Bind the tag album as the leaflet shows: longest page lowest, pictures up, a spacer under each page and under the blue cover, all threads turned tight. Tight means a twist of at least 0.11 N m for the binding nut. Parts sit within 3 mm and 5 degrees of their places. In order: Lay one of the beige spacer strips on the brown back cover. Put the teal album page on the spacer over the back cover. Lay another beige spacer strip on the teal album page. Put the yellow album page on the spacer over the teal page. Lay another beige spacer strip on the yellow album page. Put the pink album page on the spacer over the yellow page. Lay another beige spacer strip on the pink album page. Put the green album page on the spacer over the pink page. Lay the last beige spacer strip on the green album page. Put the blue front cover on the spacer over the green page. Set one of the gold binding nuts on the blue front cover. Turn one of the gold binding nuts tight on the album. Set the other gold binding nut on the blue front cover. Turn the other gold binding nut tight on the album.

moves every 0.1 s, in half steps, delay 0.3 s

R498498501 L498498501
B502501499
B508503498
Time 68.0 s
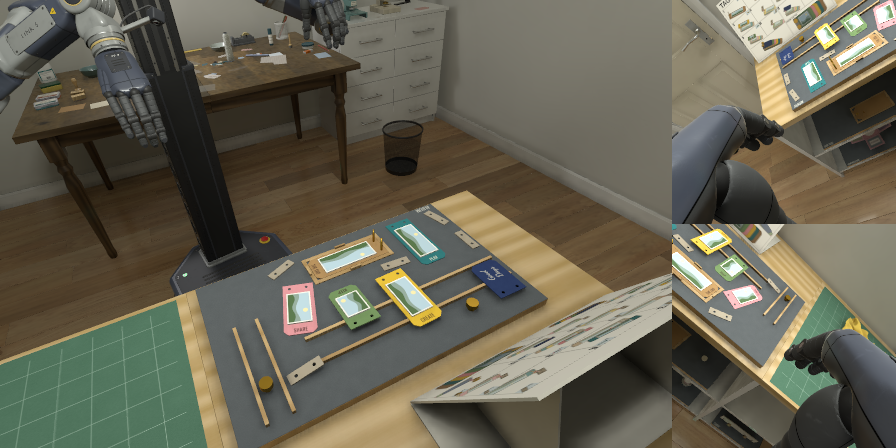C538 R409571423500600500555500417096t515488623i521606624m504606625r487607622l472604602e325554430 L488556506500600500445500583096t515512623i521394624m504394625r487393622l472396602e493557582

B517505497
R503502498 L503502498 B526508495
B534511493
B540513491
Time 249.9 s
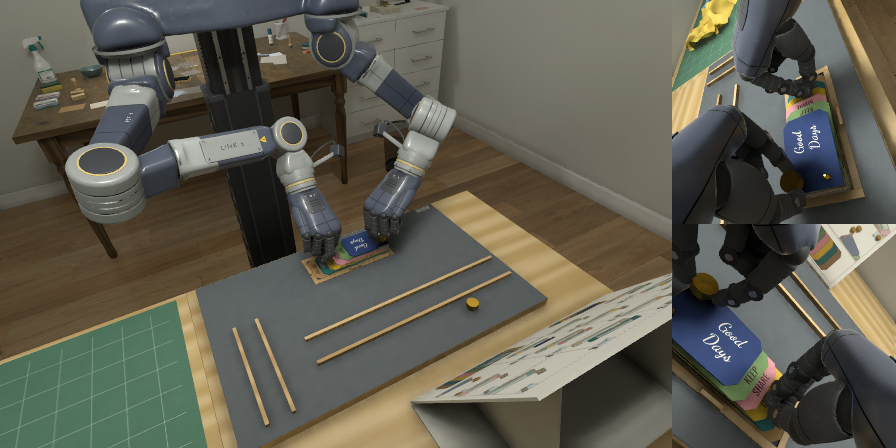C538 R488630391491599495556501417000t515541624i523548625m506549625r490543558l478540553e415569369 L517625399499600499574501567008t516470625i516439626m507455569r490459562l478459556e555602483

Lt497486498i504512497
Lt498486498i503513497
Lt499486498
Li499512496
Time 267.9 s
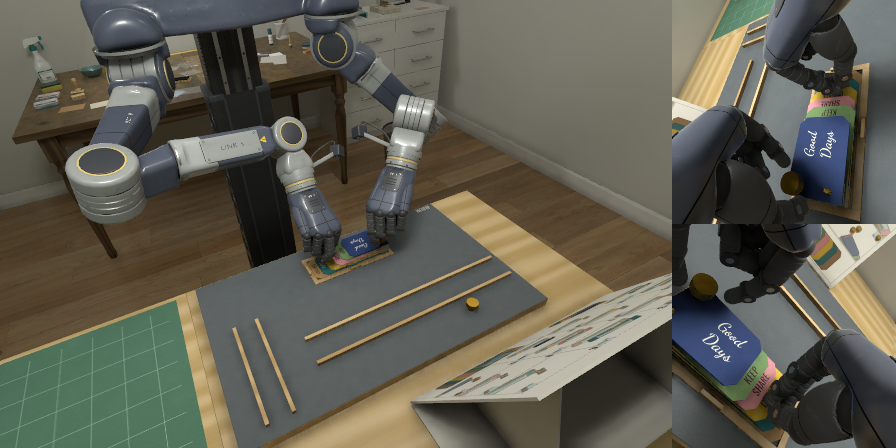C538 R488630391491599495556501417000t515541624i523548625m506549625r490543558l478540553e415569369 L517625399499600499546501589018t515476625i515431625m507456575r490460566l479461559e553606488

L500502500502500499500t500493500i500505500
L501504502
L501502502501500497500t500493500i500505500
Lt500500499i500505500
Li500505500
L497500499500502500500
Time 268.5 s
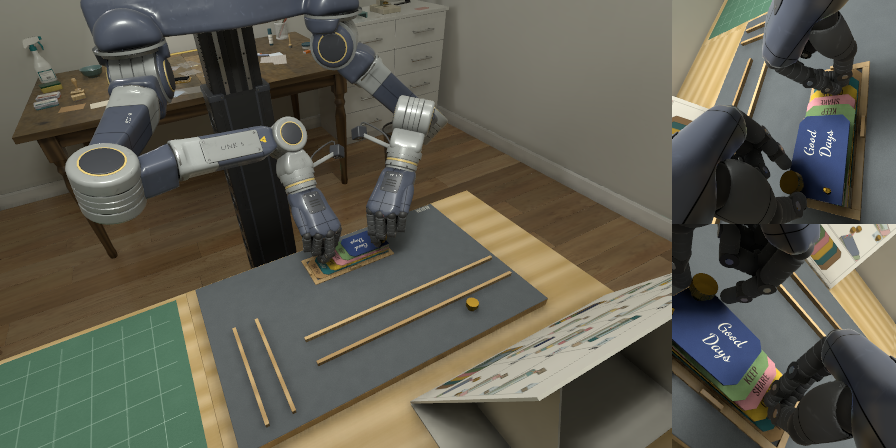C538 R488630391491599495556501417000t515541624i523548625m506549625r490543558l478540553e415569369 L517625399500600500546500589011t515471625i515434626m507456575r490460566l479461559e553606487

L497500499500508500500t501485496i502511496m500500498r500500499l500500499
L500500500500516500500t502473491i504521491m500500497r500500497l501500497e511486496
L500498500500526500500t504465486i506529486m500500497
L498498501500534500500t503466486m500500497r500500497l501499497
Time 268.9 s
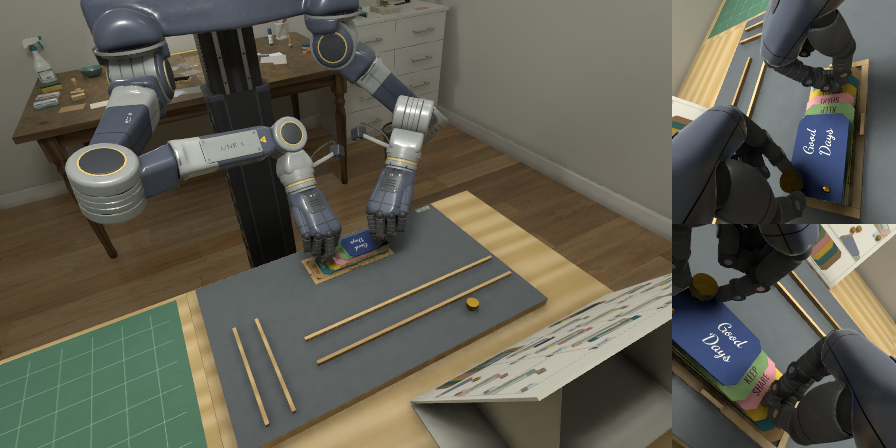C538 R488630391491599495556501417000t515541624i523548625m506549625r490543558l478540553e415569369 L517625399501600500547499588010t515472624i515438626m507456575r490460566l479461559e553606487

L497498502500536500500t502467486m500500497r500500497l501500497
L497498502501534502500t500475490i504522490m500500497r500500497l500500498
L496498500501522502500t500474490i505524490m500500497r500500497l500500498
L497498499t500473489i505525489m500500497r500500497l500500498
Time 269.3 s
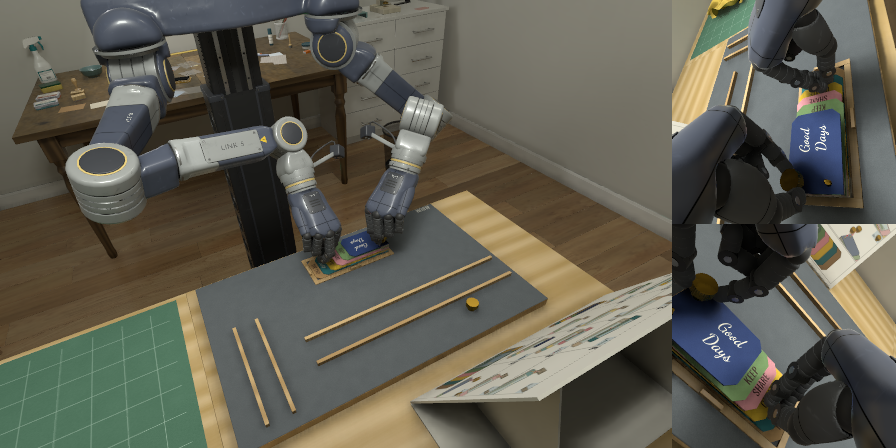C538 R488630391491599495556501417000t515541624i523548625m506549625r490543558l478540553e415569369 L518625399501600500562499578006t517468624i515439625m507456571r490460563l479461556e555602486

Lt500470487i506528487m500500497l500499498
Lt499468486i506530486m500500497r499499498
L498498501500502500500m500500497l500499499
L496498500498514501500l500499499
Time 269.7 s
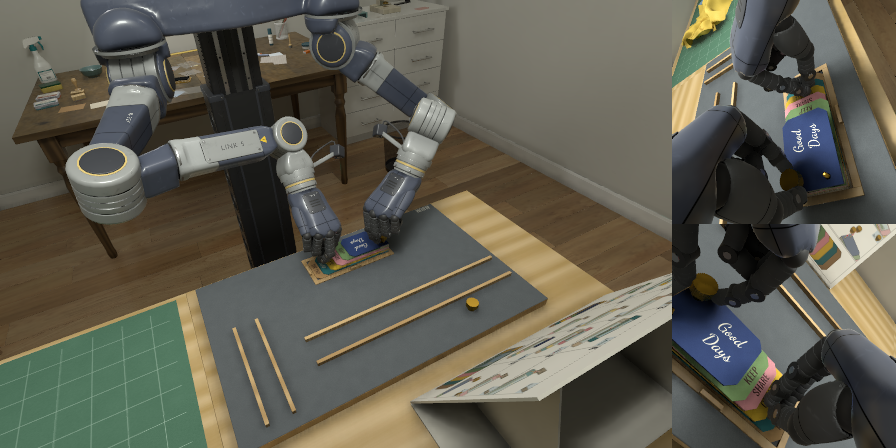C538 R488630391491599495556501417000t515541624i523548625m506549625r490543558l478540553e415569369 L518625399500600501574499567006t518468624i515439625m507456567r491460559l479461553e557601483

L496498500498526501500i506530485m500499498r500499499
L496498500500534500500
L496498500500534500500
L496498500500520500500t498468486r500498499l500499499
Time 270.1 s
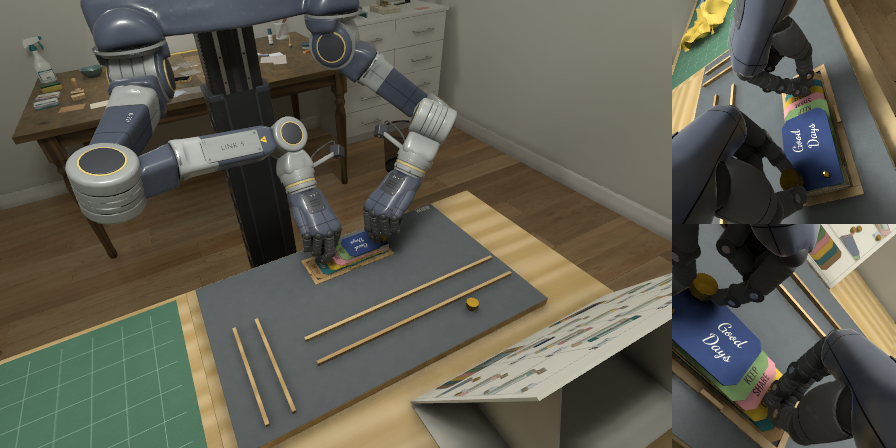C538 R488630391491599495556501417000t515541624i523548625m506549625r490543558l478540553e415569369 L518625399500600500575500566006t518468624i515439625m507456564r490459557l479459552e557600483

hold
L496498500500502500500
hold
L496498500500504500500
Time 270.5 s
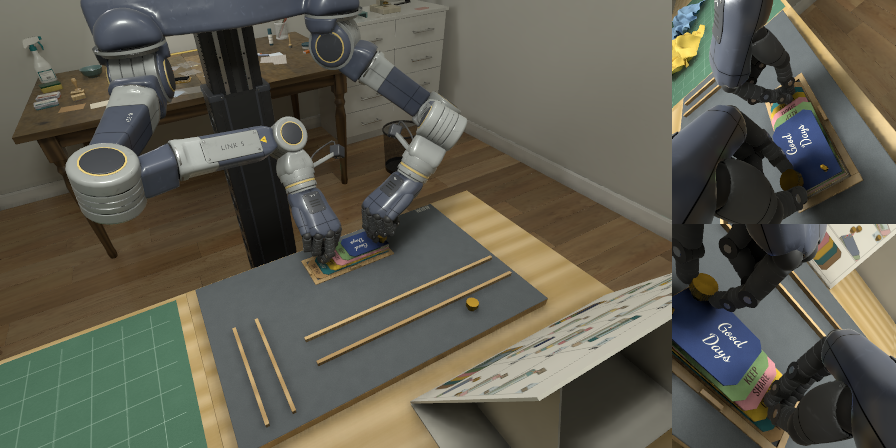C538 R488630391491599495556501417000t515541624i523548625m506549625r490543558l478540553e415569369 L517625399500600500588500547006t518468624i516439625m507455563r490458556l478459551e558598479

L496496500500516500500e508486486
L496496500500528500500
L496496500500534500500
L496496500500534500500
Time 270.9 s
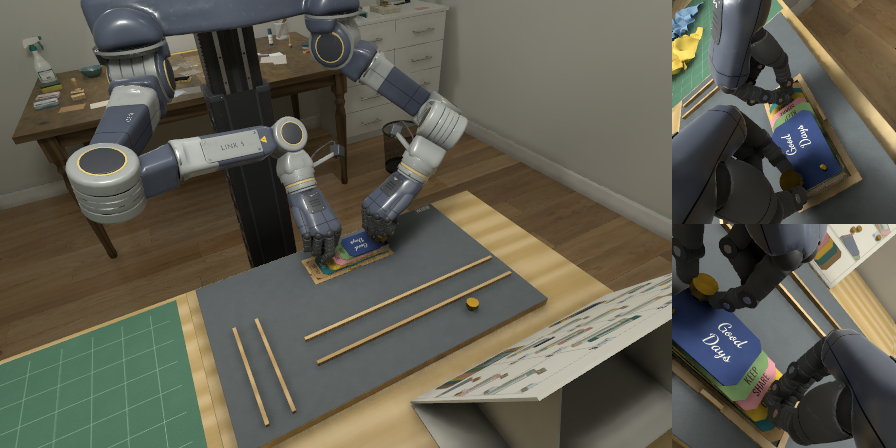C538 R488630391491599495556501417000t515541624i523548625m506549625r490543558l478540553e415569369 L517625399500600500589500545006t518468624i516440625m507455563r490457556l478458550e558598478

L496496500500522500500t497468486
hold
hold
L498496501500510500500
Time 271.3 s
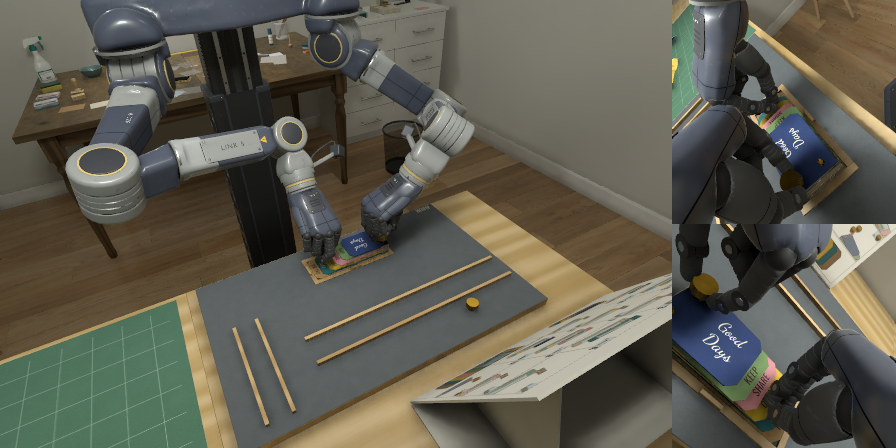C538 R488630391491599495556501417000t515540624i523548625m506549625r490543558l478540553e415569369 L517625399500600500597500524007t518468624i516440625m507455563r490457556l478458550e559595473

L498496501500518500500
hold
L498496501500504500500
hold
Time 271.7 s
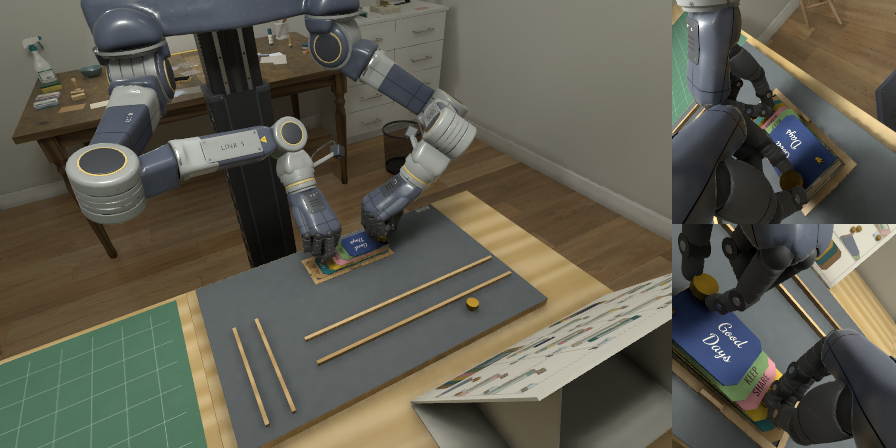C538 R488630391491599495556501417000t515540624i523548625m506549625r490543558l478540553e415569369 L517625399500600500598500520006t518468624i516439625m507455563r490457556l478458550e560594472

hold
L497498499502510499500
L496498500502520499500t496468486
L497496502500514500500
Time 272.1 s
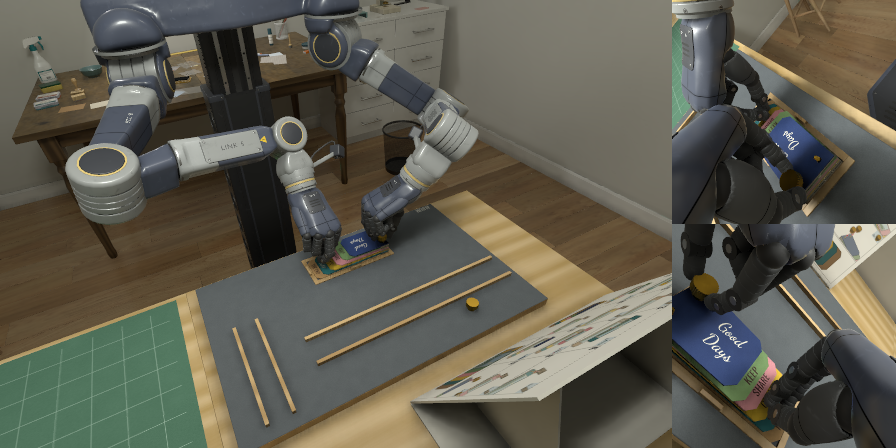C538 R488630391491599495556501417000t515540624i523548625m506549625r490543558l478540553e415569369 L517625399500600500599500513006t518468624i516439625m507455563r490457556l478458550e560593470

hold
L498496501500502500500
hold
L497496499500502500500
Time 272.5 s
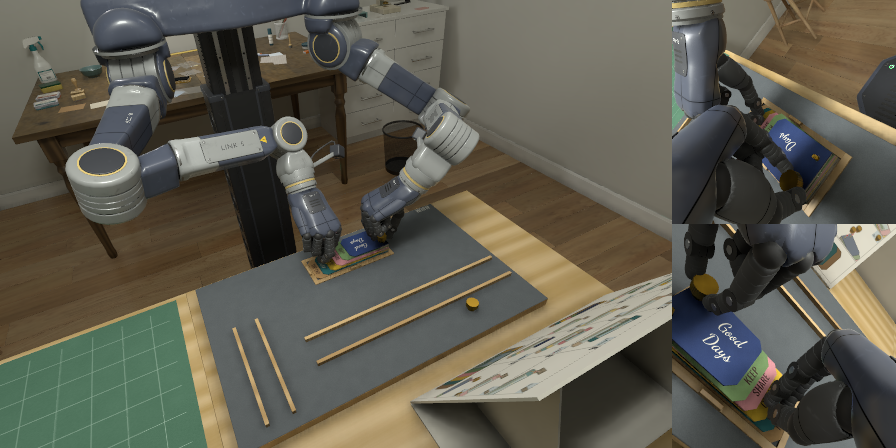C538 R488630391491599495556501417000t515540624i523548625m506549625r490543558l478540553e415569369 L517625399500600500600500504007t517468624i516439625m507455563r490457556l478458550e560592468

L497496499500510500500
L497496499500518500500e503484482
L497496499500514500500
hold
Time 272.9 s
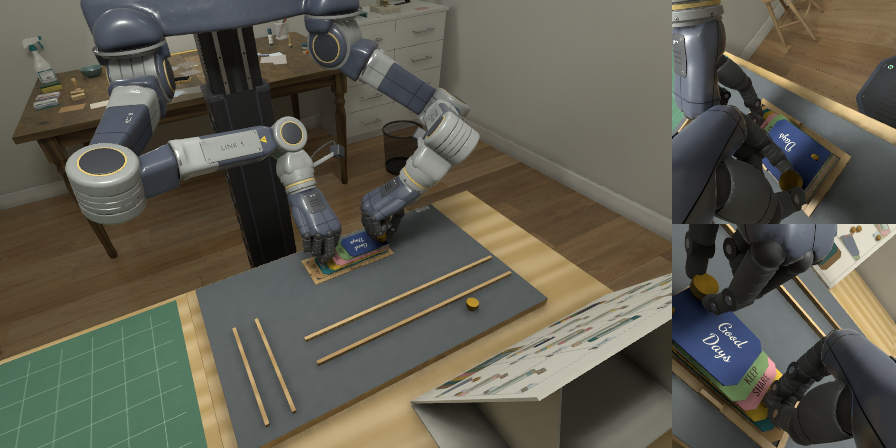C538 R488630391491599495556501417000t515540624i523548625m506549625r490543558l478540553e415569369 L517625399500600500600500504006t517468624i516439625m507455563r490457556l478458550e560592468

hold
L498500501500500500500
hold
hold
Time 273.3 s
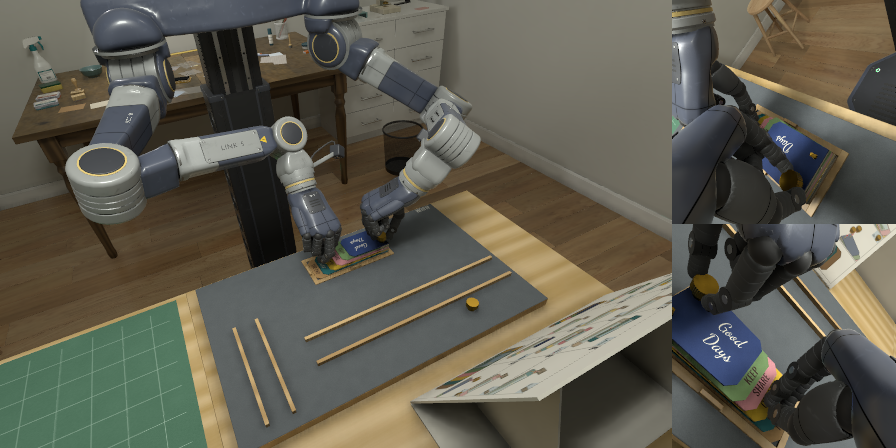C538 R488630391491599495556501417000t515540624i523548625m506549625r490543558l478540553e415569369 L517625399500600501600500495006t517468624i516439625m507455563r490457556l478458550e560590466

hold
L498500501500500500500
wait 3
Lt498471488
Lt498485495i503515495
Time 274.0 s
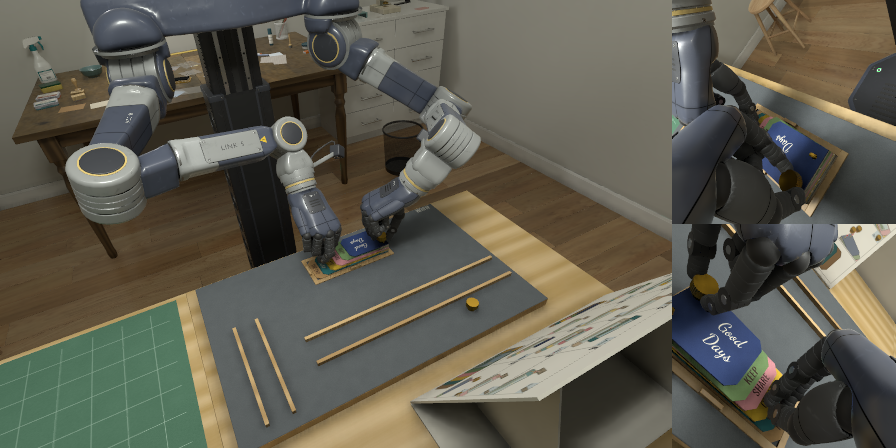C538 R488630391491599495556501417000t515541624i523548625m506549625r490543558l478540553e415569369 L517625399500600501600500496007t516468624i516439625m507455563r490457556l478458550e560591466

Lt500501500i500499500
Lt500501500i500498500
Lt499502500i499497500
Lt500503500i500497500
Lt499506500i500494500m500501503r500502502l500501502
Lt499505500i500496500r500501504l500501503
Lt499502500m500502507r500503504l501502506
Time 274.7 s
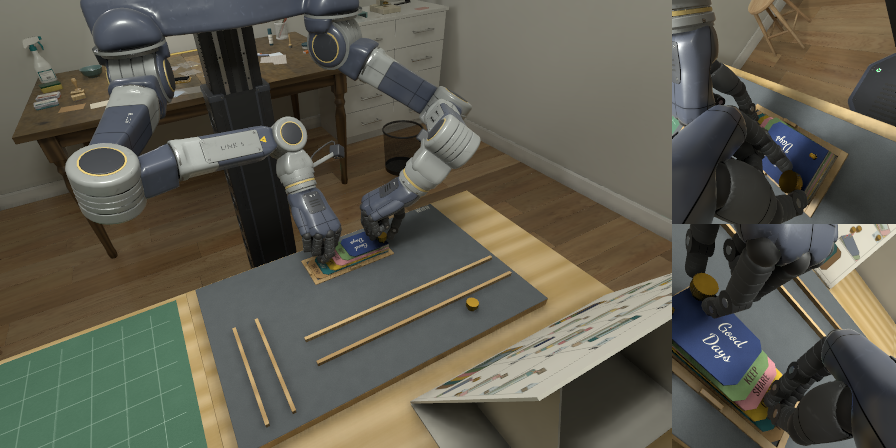C538 R488630391491599495556501417000t515541624i523548625m506549625r490543558l478540553e415569369 L517625399500600501600500496011t517472625i515436625m507455563r490457556l478458550e560591466

Lm499501507r500501506l501501503
Lm499500506r500500504l501502503
Lm500500504r500500504l501501503
Lm500500502
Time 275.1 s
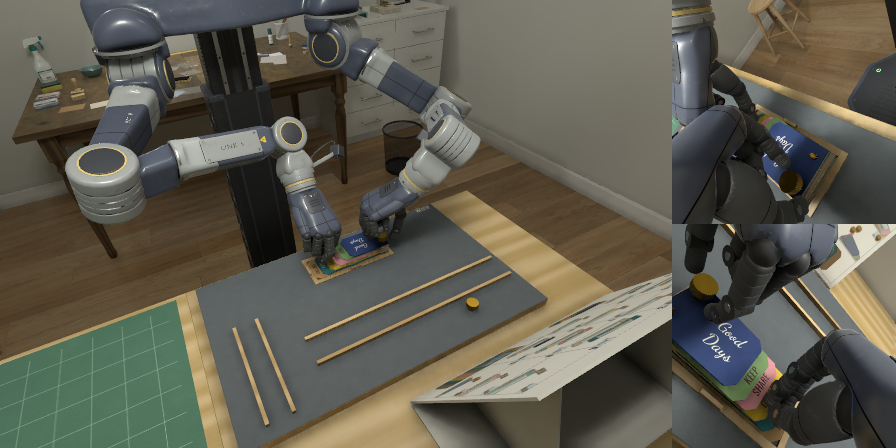C538 R488630391491599495556501417000t515541624i523548625m506549625r490543558l478540553e415569369 L517625399500600501600500496017t516476625i515432625m507456567r490459559l478459554e560591466

L500498500498482501500m500500502r500500502l500500502
L499496498498452501500
L500496500500432500500l500500501
L498498501500426500500e495528560
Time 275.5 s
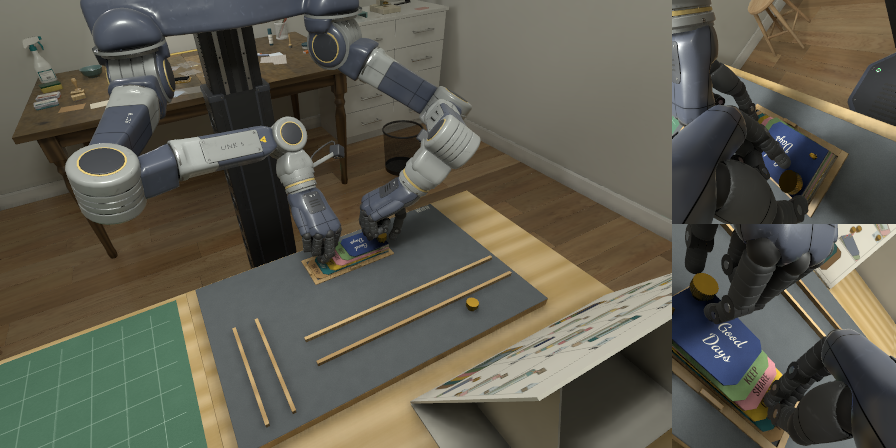C538 R488630391491599495556501417000t515541624i523548625m506549625r490543558l478540553e415569369 L517625399500600501600500496017t516476625i515432625m506457573r490460565l479461558e560591466

L498498501499426498500
L500498500499426498500
L499500498500426500500
L500500500500426500500
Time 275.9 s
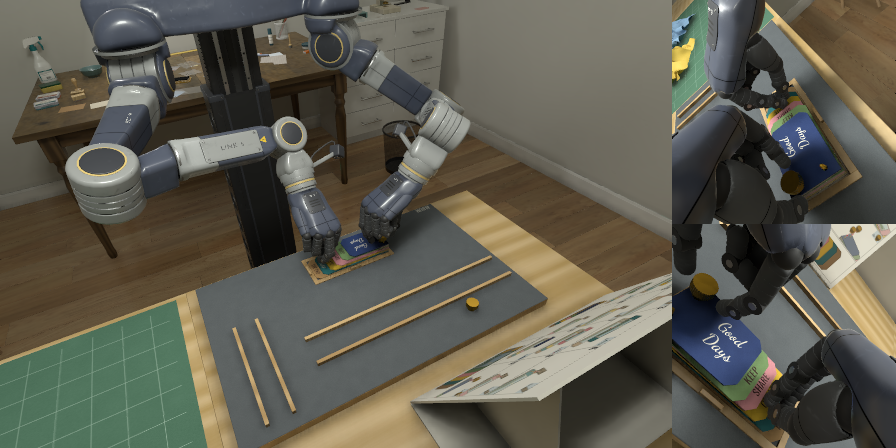C538 R488630391491599495556501417000t515541624i523548625m506549625r490543558l478540553e415569369 L517625399500600500589500546017t516476625i515432625m506457574r490459566l479461559e559596477

L498500501500444500500
L498498501498474501500
hold
L500500500
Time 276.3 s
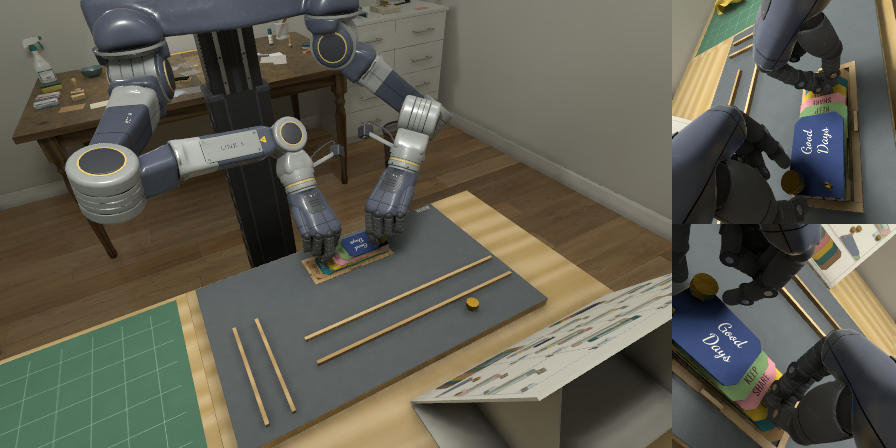C538 R488630391491599495556501417000t515541624i523548625m506549625r490543558l478540553e415569369 L517625399500600500552500585017t516476625i515432625m506457574r490459566l479461559e555603486

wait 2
L500502500502500499500t500494500i500505500
L501504502
L499504503502500499500t499494500i500505500
Lt499499500i500505500
